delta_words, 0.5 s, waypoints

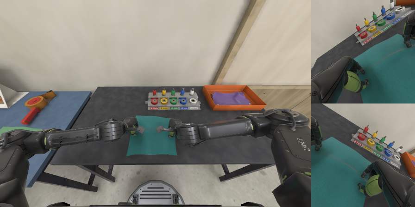R 78 532 285, -15 99 0, 5 1 100, 8, tips 16 31 123, 16 65 124, 7 44 66, -10 41 60, -22 40 54. L -109 531 294, 15 99 1, -6 2 -100, 7, tips 15 -32 124, 15 -66 126, 6 -43 73, -10 -40 65, -21 -39 59. Base. Head 0 46. Camera 1396, 0 72 69, 100 0 0

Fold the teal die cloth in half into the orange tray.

R down 1 tipaway 0 close 8t500509499i501492498m500500501r500500500l501500501 L up 9 near 2 open 1t500502500i501500499m500500500r500500500l500500499 B500501500
